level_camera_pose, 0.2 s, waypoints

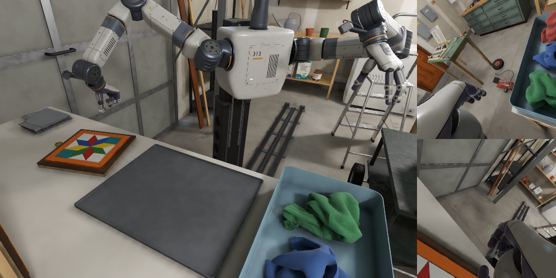R -422 458 982, 0 100 -1, 18 1 98, 19, tips 17 23 106, 17 71 108, 7 44 74, -10 40 66, -21 39 59. L 489 248 695, 0 100 0, -38 0 93, 96, tips 15 12 123, 21 -106 124, 4 -106 125, -13 -107 122, -28 -104 102. Base. Camera 608, 1 52 86, 100 -3 0
R395614495500600499518501598019t500500500i500500500m500500500r500500500l500500500 L622562424500600500462500593096t500500500i500500500m500500500r500500500l500500500 B500500500

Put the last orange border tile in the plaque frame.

R395614496500600499518501598019t500499500l500500499
